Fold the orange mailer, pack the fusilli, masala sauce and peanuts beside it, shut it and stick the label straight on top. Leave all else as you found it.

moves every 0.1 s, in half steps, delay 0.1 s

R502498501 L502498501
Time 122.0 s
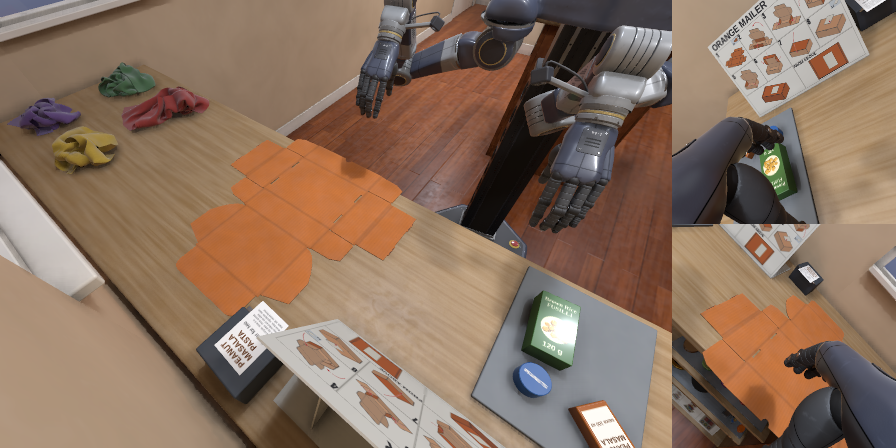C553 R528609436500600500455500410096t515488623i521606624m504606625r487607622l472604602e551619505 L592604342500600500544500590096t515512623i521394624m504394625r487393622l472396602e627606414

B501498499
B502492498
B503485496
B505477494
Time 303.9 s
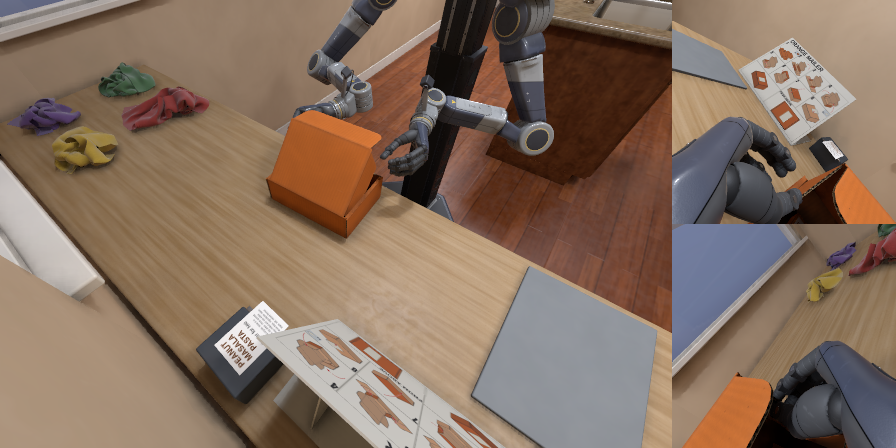C553 R471624422465517408407499536000t515541624i521553625m502553625r488551621l473551610e486628529 L534622393413519455454500589024t515474624i523434625m507435625r487434622l472434609e639631428

Lm497499500
hold
Rt502538478i499480490
hold
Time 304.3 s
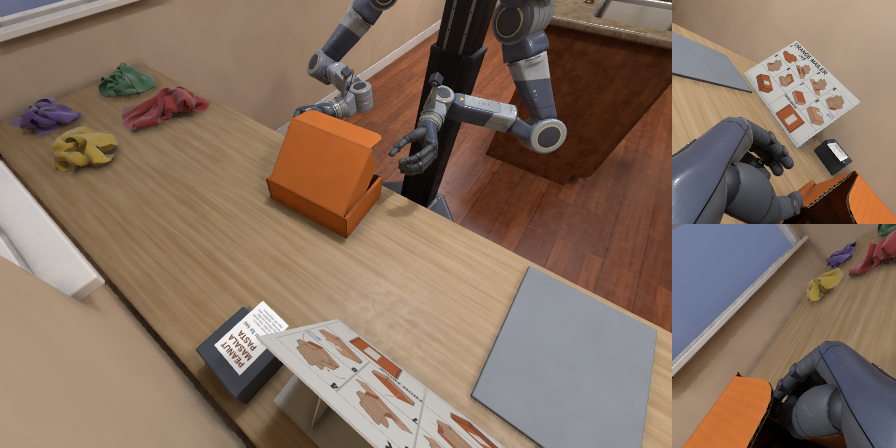C553 R471624422465517408407499536000t515541624i520553625m502553625r488551621l473551610e486628529 L536622394413520455454500589025t515473624i521433625m504433625r487432622l473431609e640631428

hold
hold
L501500502
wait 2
Rm503487492 L502480512500508487500t500504500i500495500m500495500r500496500l499496500
L503458522501518475500t500513500i500487500m500487500r500488500l500488500
L504450528501520470500t500519500i500481500m500483500r500481500l500481500
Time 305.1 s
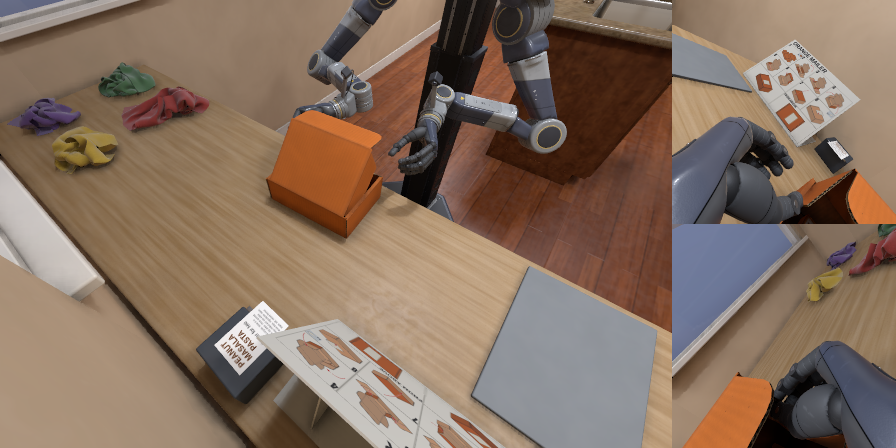C553 R471624422465517408407499536000t515541624i520553625m506553625r488551621l473551610e486628529 L536619396413526458458502591030t515475625i521431625m504431625r487430622l473428610e640630426

Rm498485491 L504450528502520472500m500485500r500487500
L504450528500520473500r500492500
L504450528499520471500
Rm501487493 L502452527501520470500e438500467
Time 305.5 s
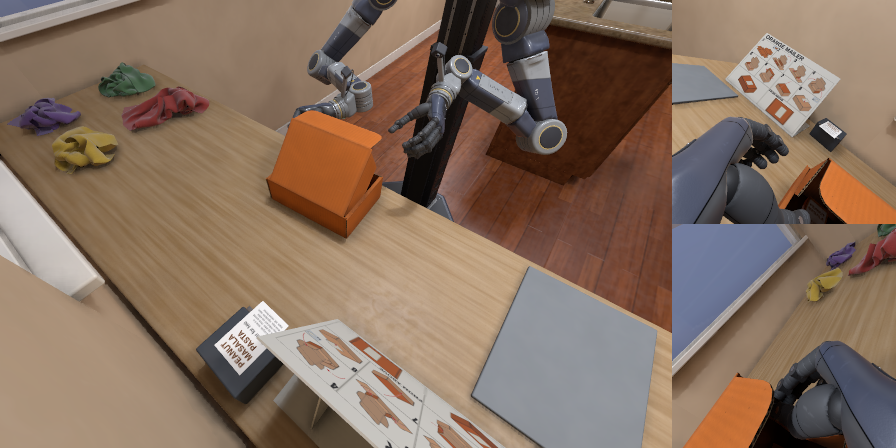C553 R471624422465517408407500536000t515541624i520553625m504553624r488551621l473551610e486628529 L537609402415545472473509596064t515492625i521414625m504414626r487414622l473412609e634631423

L500454527501520470500e424486448
L496454528499520471500e411470433
L492456528500520473500e403454429
L486466521502516479500
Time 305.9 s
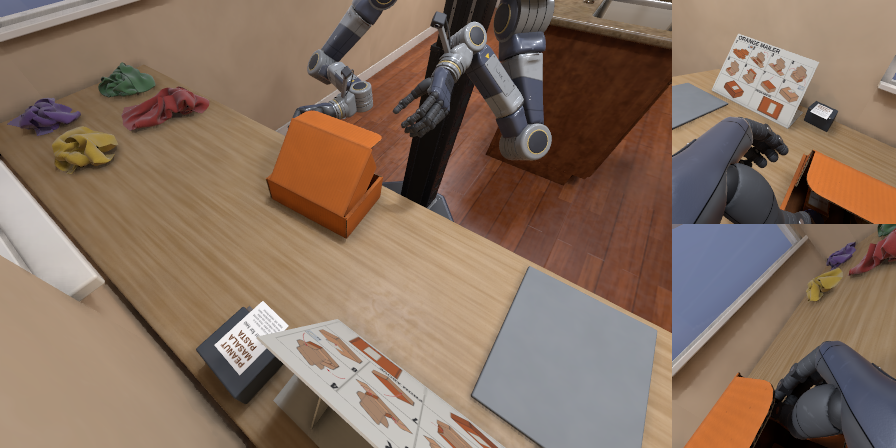C553 R471624422465517408407500536000t514541624i520553625m504553624r488551621l473551610e486628529 L537600409425564485491513599065t515493624i521413625m504413625r487413622l473412610e615624409

L484476515502512485500
L482478516499512490500e474426441
L484480515499510490500e504368409
L483486507501510483500e507354420
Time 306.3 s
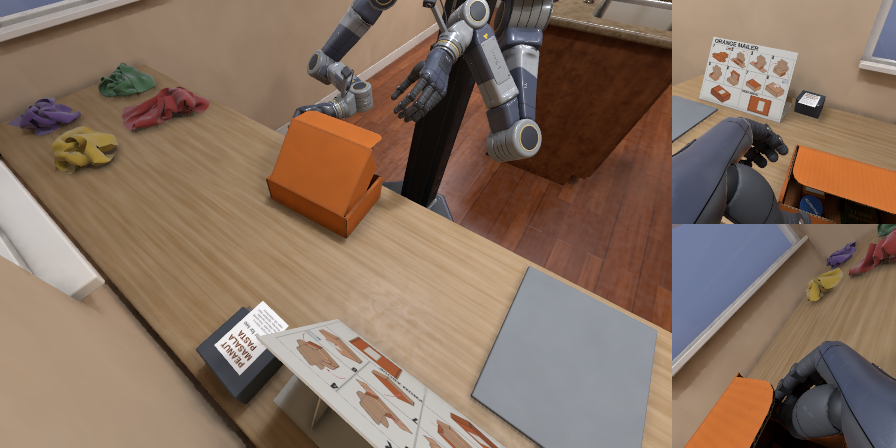C553 R471624422465517408407500536000t514541624i520553625m504553624r488551621l473551610e486628529 L533595413431572492503513599065t515493624i521413625m504413625r487413622l473412610e607606395

L469488507503514474500e480384454
L454486508501518470500e465412473
L447490506501520470500e468426483
L448498499502522472500e475434493
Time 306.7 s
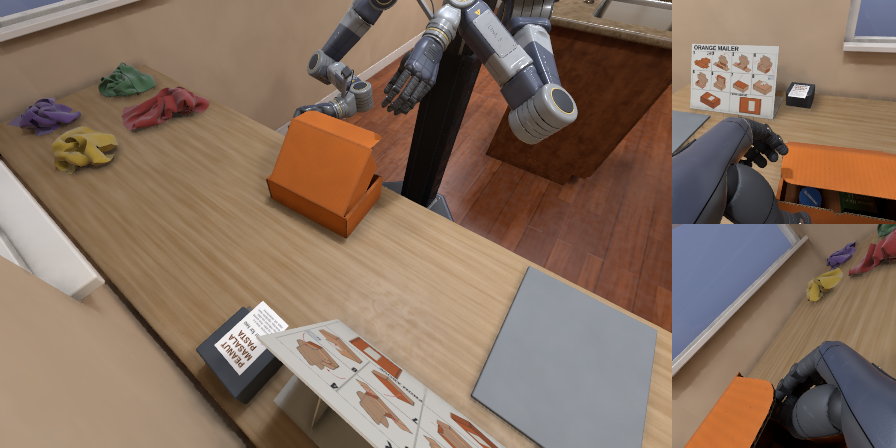C553 R471624422465517408407500536000t514541624i520553625m503552624r488551621l473551610e486628529 L526592414446584500516511598065t515493624i521413625m504413625r487413622l473412610e601584388

L449504490502522472500e484440495
L449508484502520472500e484440496
L449510482502520472500e477450501
L449512482500520473500
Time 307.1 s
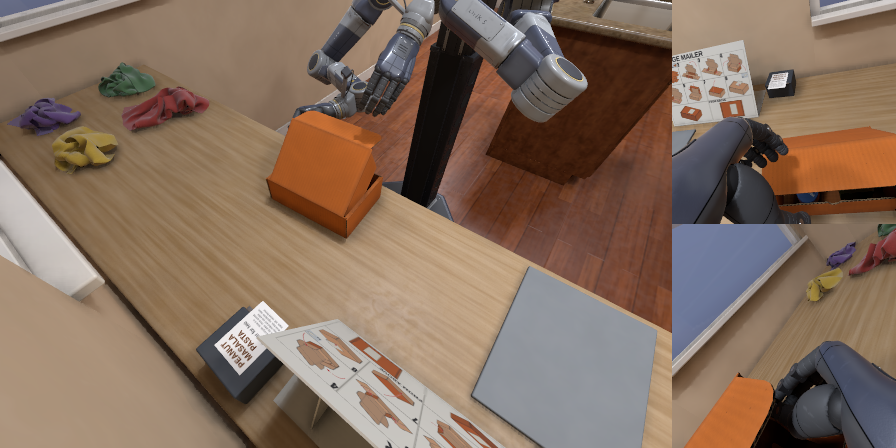C553 R471624422465517408407499536000t514541624i520553625m503553624r488551621l473551610e486628529 L515594412467594508532503595065t515493624i521413625m504413625r487413622l473412610e597571387

L449514482499520471500
L449512482499520471500
L449512482500520473500
L451520484501520475500
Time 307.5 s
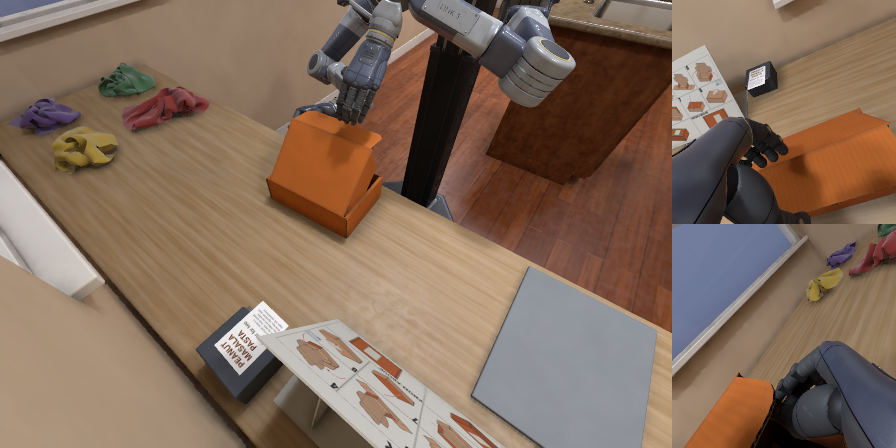C553 R471624422465517408407500536000t514541624i520553625m503553624r488551621l473551610e486628529 L504597408490599512546494588065t515493624i521413625m504413625r487413622l473412610e586567390

L454532487501518475500
L469544493500514481500e465502515
Rt504538478r500494497e498500499 L490552501500506492500
L504544505499502498500
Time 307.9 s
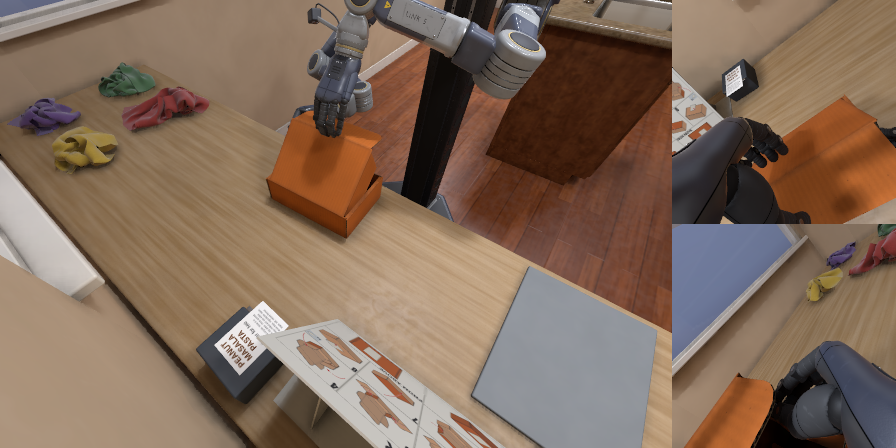C553 R471624422465517408407500536000t514541624i520553625m503552624r488551621l473551610e486627529 L496604406508599513555485582065t515493624i521413625m504413625r487413622l473412610e579567393

L506522505
R501502498
hold
hold
R501502502503490497500t501521492i500490496m501494497r501497499e507504523
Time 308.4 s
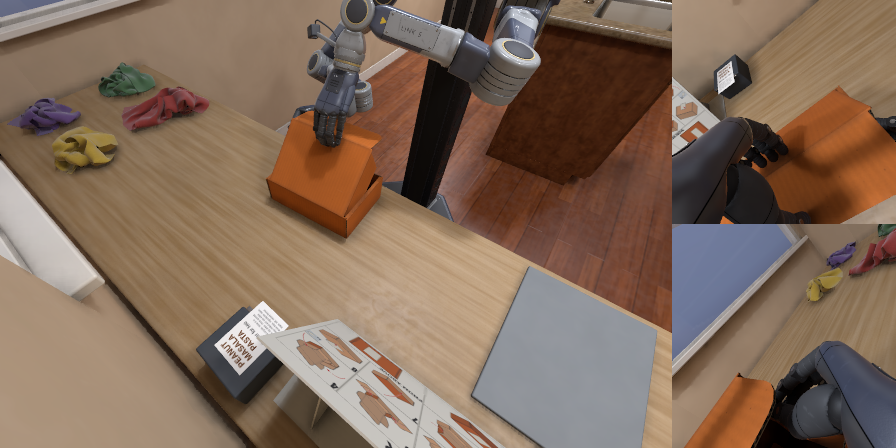C553 R471624422465517408407500536000t514541624i520553625m503552624r487551621l473551610e485628529 L496610407509599513555484582065t515493624i521413625m504413625r487413622l473412610e578570394

R500502508505482496500t500501500i500499500m500499500r500499500e513508544
R503500510504480499500t500499500i500502500m500501500r500501500l500502500e515510550
R507498515504480499500t500498499i500503500m500503500r500503499l500503500e520510550
R519498534t500498499i500504500m500504500r500505500l500505500e538518555
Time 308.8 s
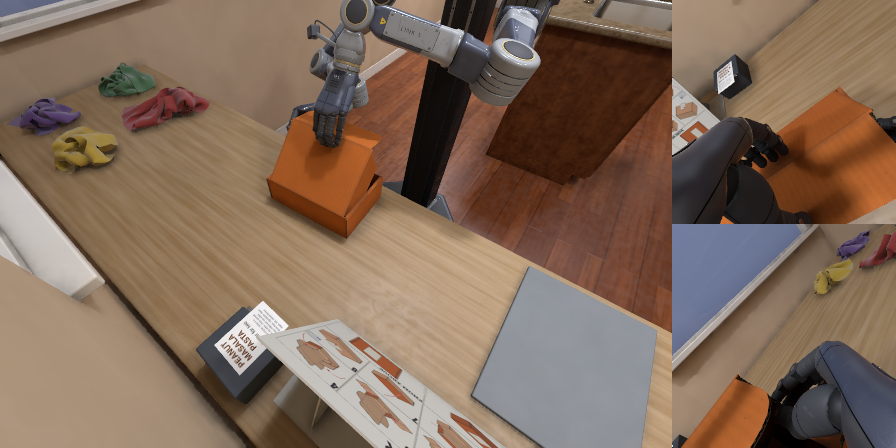C553 R471624424476520405403500524002t514537625i520555625m504554625r487552621l473552610e489630539 L496610407509599513555484582065t515493624i521413625m504413625r487413622l473412610e578570393

R529496554500496500500t500493499i500508500m500508500r500509500l499511500e554522561
R523490570t500484499i500516500m500515500r500517501l499516500e536504571
R512486580t500478500i500523500m500522500r500519500l498521500e501476577
R502490577t500475500i500526500m500524500r500522501l499524500
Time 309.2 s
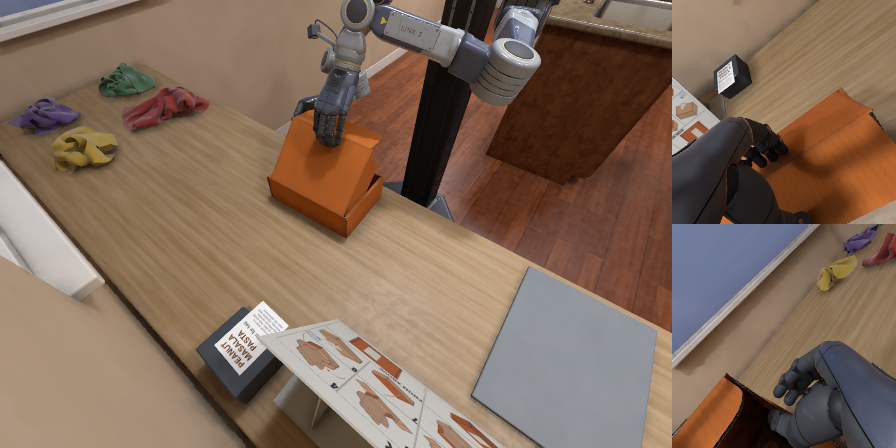C553 R476623436480520404402500521025t515527624i520567625m504566625r487566622l472566610e496630554 L496609407509599513555484582065t515493624i521413625m504413626r487413622l473412610e579570393

R501490558502498501500t500475500i501526500m500525500r500524501l500526497
R509482516509486503500i501516500m500518500 Lm500501500
R514474479516476505500r500513499l502509497
R505476467519470507500l501503499e472478496
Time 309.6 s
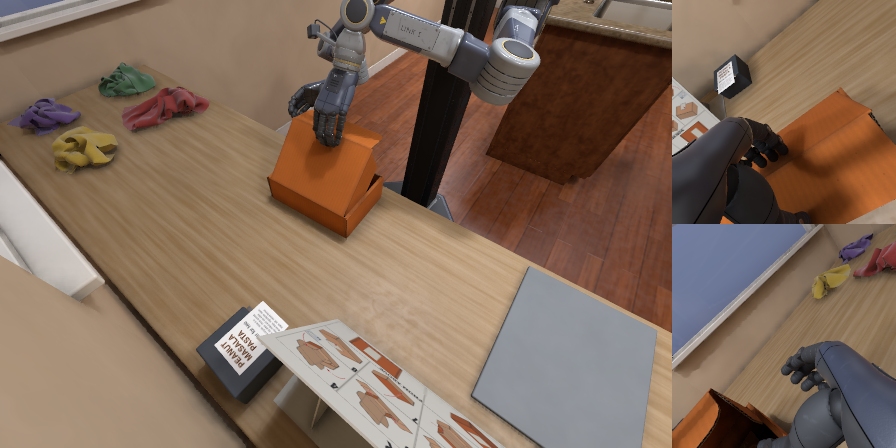C553 R478620444486524404401498514081t514499624i521596625m503595625r487592623l471595607e490623561 L496609407509599513555485582065t515493624i521413625m504413626r487413622l473412610e578570393

R488484474519468509500e466464510
R471492488518470511500e446434521
R462498493518470511500
R458500492518470511500
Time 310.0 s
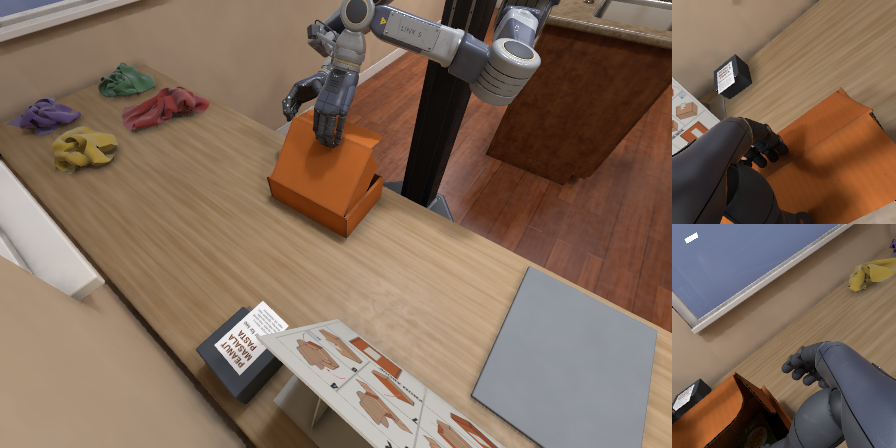C553 R475618439506538408401491490084t514498624i521596625m503596625r487597622l473596607e480610565 L496610407509599513555485582065t515493624i521413625m504413626r487413622l473412610e578570393

R459498489516470512500
R462500486516470512500
R466502485516470512500
R471502482517470514500
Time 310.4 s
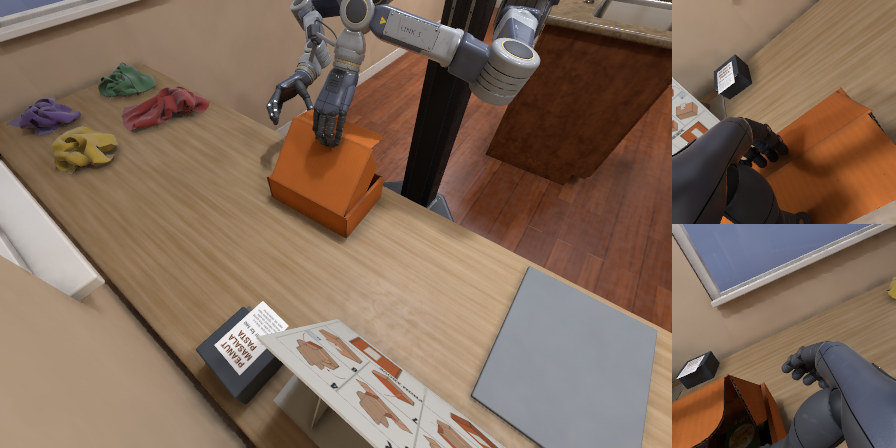C553 R466619437523550417407486465084t514498624i521596625m503596625r487597622l473596607e468587565 L496610407509599513555485582065t515493624i521413625m504413625r487413622l473412610e578570393

R477502478515470514500
R479502473513470515500
R483504472513470515500 Lm500500499
R484506469513470517500 Lt500499500
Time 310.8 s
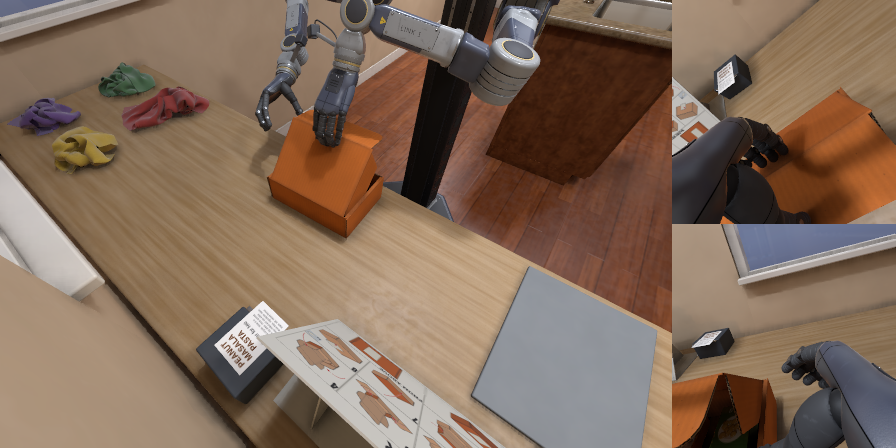C553 R461620432535562430420482443084t514498624i521596625m503596625r487597622l473596607e462568555 L496610407509599513555485582065t515493624i521413625m504413625r487413622l473412610e578570393

R486506469513470517500
R486504469513470517500 Lm500500501
R486504469513470517500 Lm500500501
R490504467513472517500e497468430
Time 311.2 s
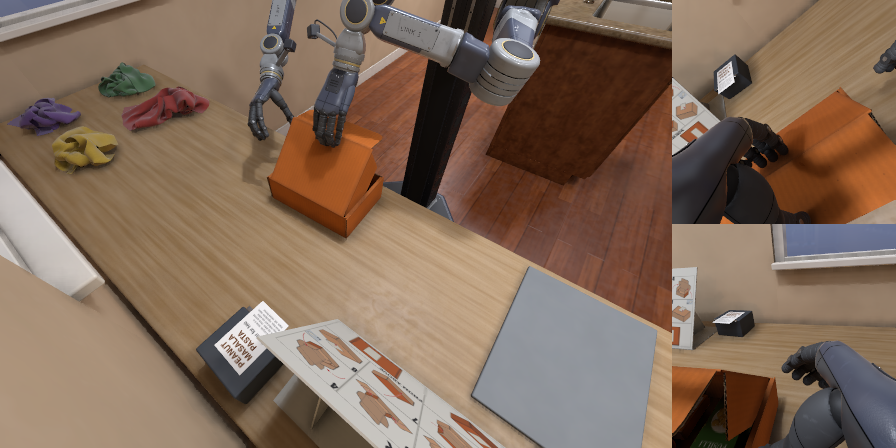C553 R457622425542573446438480424084t514498624i521596625m503596625r487597622l473596607e460555540 L496610407509599513555484582065t515493624i521413625m504413625r487413622l473412610e578570393

R492506467512472517500e499482434
R493506469512470517500e499492435
R493506469512470519500
R495508468510470520500
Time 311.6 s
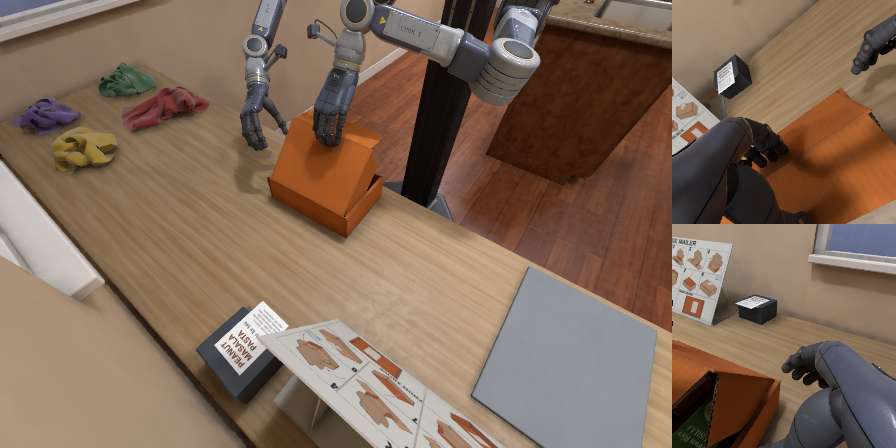C553 R455624419542583464460481410084t514498624i521596625m503596625r487597622l473596607e460552527 L496610407509599513555485582065t515493624i521413625m504413626r487413622l473412610e579570393

R497508470508470520500
R499508469508470519500
R501508470508470519500
R503508470508470520500
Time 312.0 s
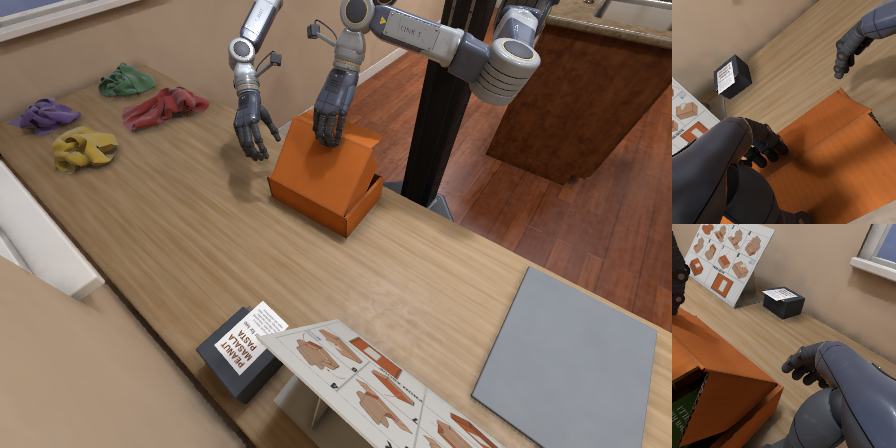C553 R453627412536591479484484403084t514498624i521596625m503596625r487597622l473596607e461554514 L496610407509599513555485582065t515493624i521413625m504413626r487413622l473412610e579570393

R503508470506470521500
R503508470504470520500
R506508471504472520500 Lm500501499
R506508473504470522500
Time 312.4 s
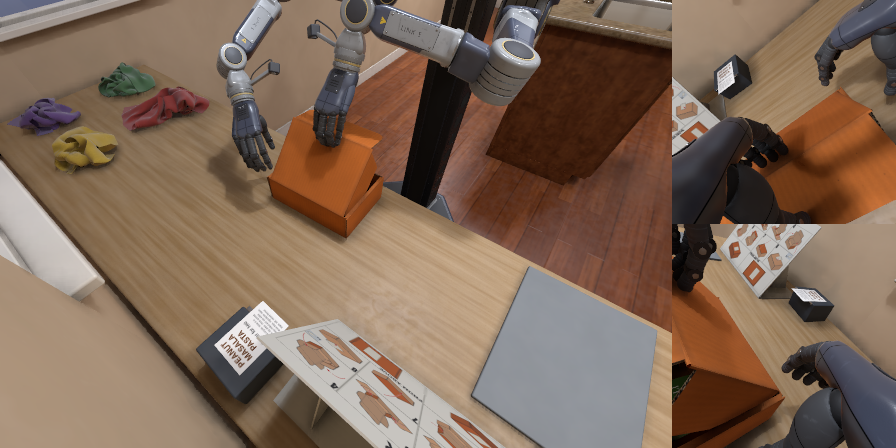C553 R453629406525596491510488401084t514498624i521596625m503596625r487597622l473596607e464557502 L496610407509599513555485582065t515493624i521413625m504413626r487413622l473412610e579570393

R508510470504470522500
R508514470506470521500e529540439
R507522475506472519500 Lm500500501
R505542484504480513500
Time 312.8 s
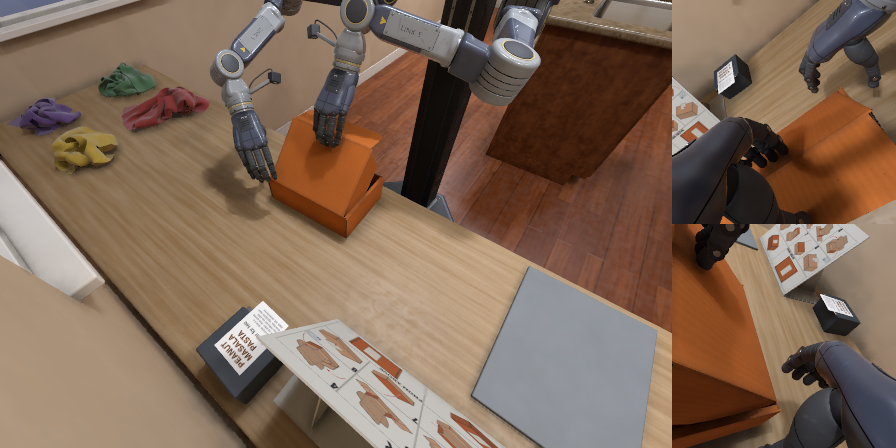C553 R453632400511599499533496406084t514498624i521596625m503596625r487597622l473596607e470564489 L496610407509599513555485582065t515493624i521413625m504414625r487413622l473412610e578570393

R504554493500488508500
R507542504
R510520514
R508506514
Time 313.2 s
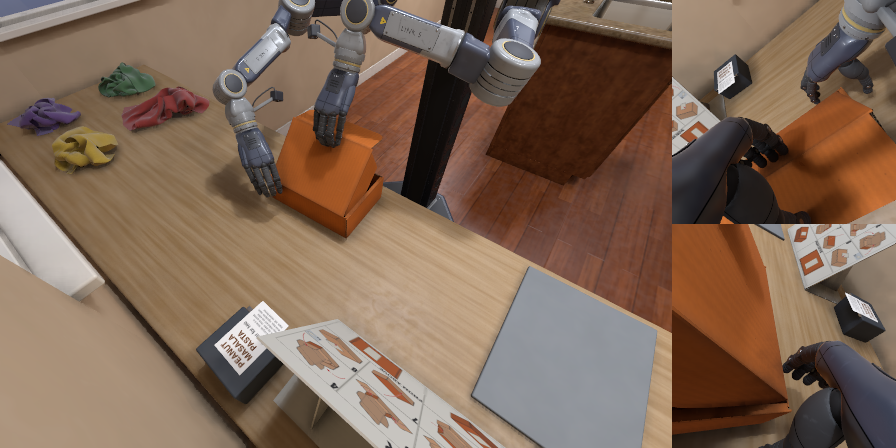C553 R454642398506600501541498409084t514498624i521596625m503596625r487597622l473596607e471569487 L496610407509599513555484582065t515493624i521413625m504413626r487413622l473412610e579570393

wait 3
Ri500498500
hold
R505498503i500498501
Lm500500499
hold
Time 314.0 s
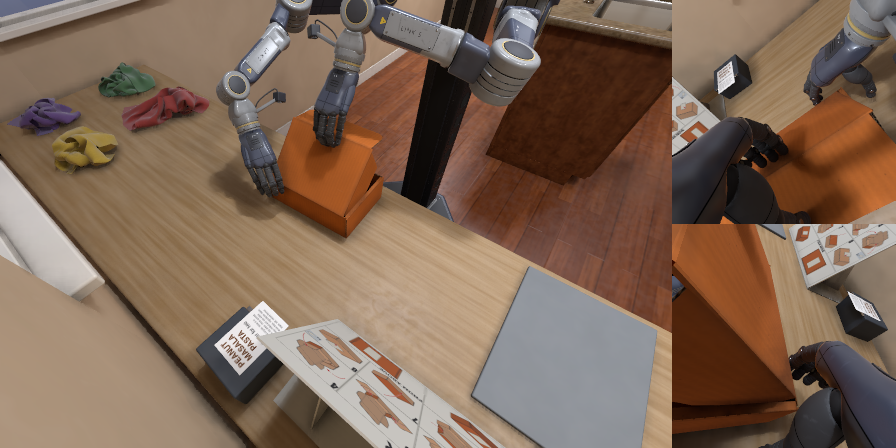C553 R454642399506600501541498409084t514498624i520596625m503596625r487597622l473596607e470569488 L496610407509599513555484582065t515493624i521413625m504413626r487413622l473412610e579570393

hold
R502498501500502500500i501498500 L495508489512502492500
R500498500500504500500 L489514478521504487500m500500501e487502506
L496516487505504496500
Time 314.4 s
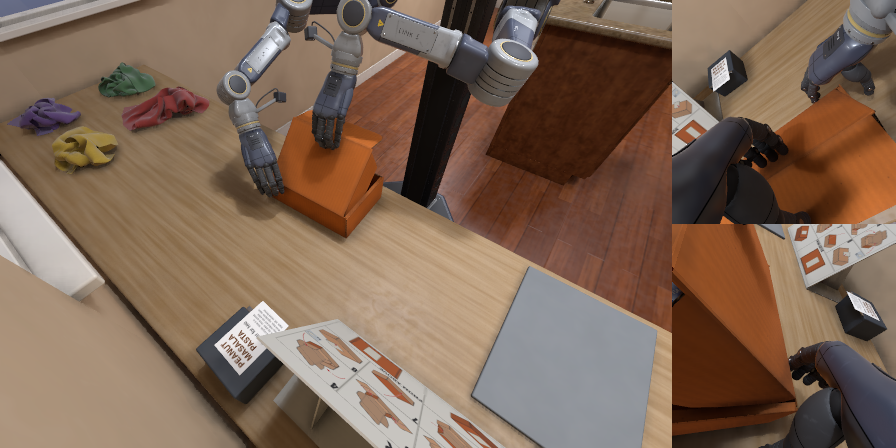C553 R454642399506600501539498408083t514498624i521595626m503596625r487597622l473596607e470569488 L495611405514597521555475579065t515493624i521413625m504413625r487413622l473412610e577571394

R500498500501502502500 L505516503483502512500
Ri500501500 L509514510474500518500t500498499
L509514510474500518500
L508516506474500518500
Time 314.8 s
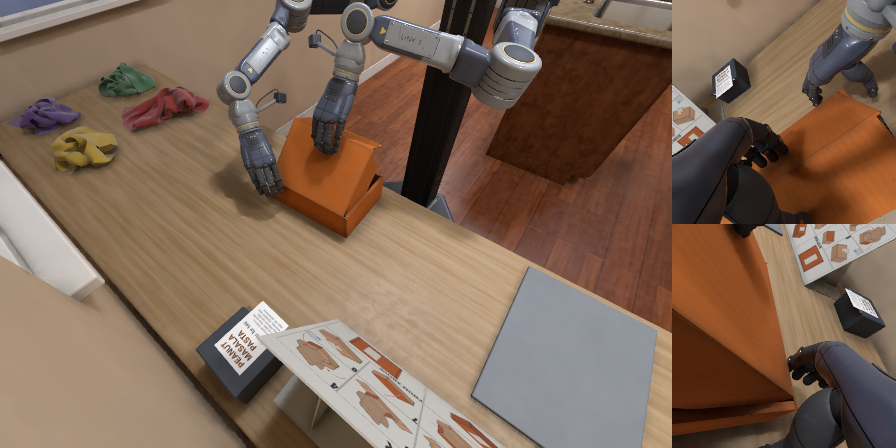C553 R454642399506600501538499408083t514498624i521595626m503596625r487597622l473596607e470569488 L495614405504600506558493581065t515493624i521413625m504413626r487413622l473412610e581572393

L505518503474500518500t500499500
L503520503476500518500t500499501e508508498
L502522501478500517500e508510498
L499524498485500511500e504510499
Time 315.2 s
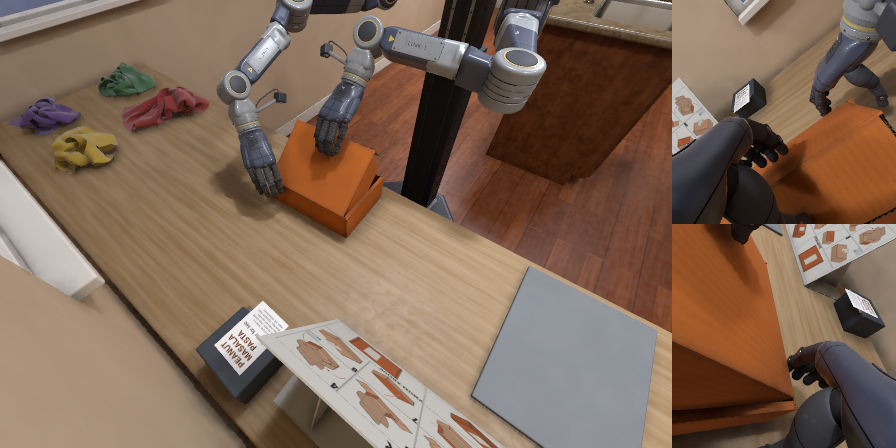C553 R454642399506600501538499408083t514498624i521595626m503596625r487597622l473596607e471569488 L495618405492599488557515581067t515495624i521413625m504413626r487413622l473412610e583574392

L496524495490500507500t500496501
L495524489t499495501
L494526487
L498524492495498504500t500493500
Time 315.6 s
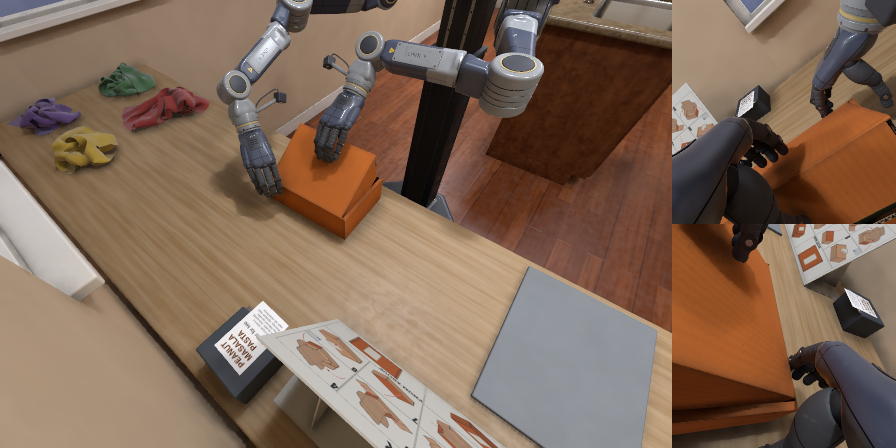C553 R454642399506600501538499408083t514498624i521596625m503596625r487597622l473596607e471569488 L494623403489598484557519580069t515497624i521413625m504413626r487413622l473412610e583577392

L505524503490498507500
L509522508488500508500t501491500
Ri501500500 L509520508492500507500
L507518508t501492500
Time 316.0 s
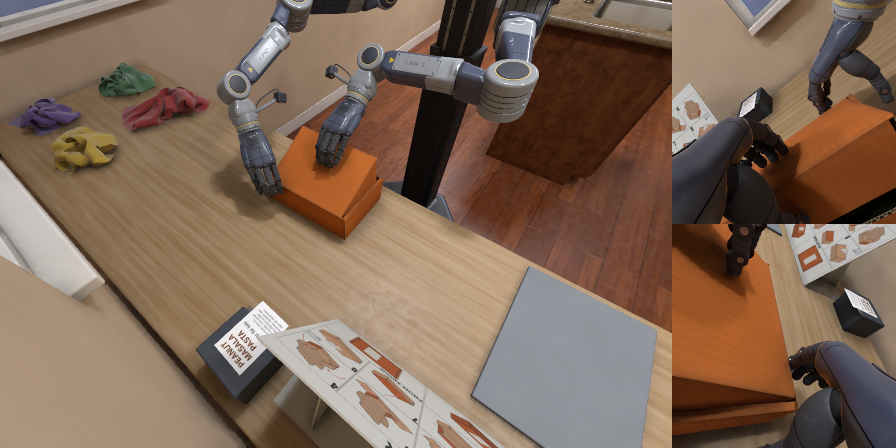C553 R454642399506600501538499408084t514498624i520596625m503596625r487597622l473596607e471569488 L495628404485596478556527579066t515494624i521413625m504413626r487413622l473412610e583580392

L507516508500500500500
L509516510507500496500m500502500e500500500
L509516510512500492500i500502500
L510512512514500492500t501494500i500502500m500502500r500502500l499500500
